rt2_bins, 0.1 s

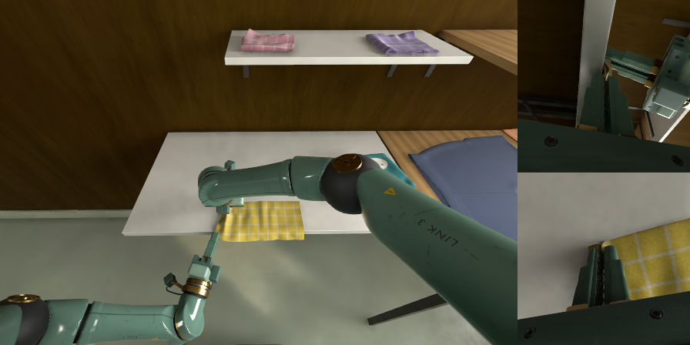R 528 98 780, 38 -1 -93, 0 -100 1, 4. L 421 130 763, 98 -21 3, -5 -6 100, 3. Base. Head 0 48. Camera 155 0 1346, 67 0 -74, 0 -100 0

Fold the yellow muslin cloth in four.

0 127 127 129 128 128 128 255 128 127 131 140 127 128 255 128 128 128 128 128
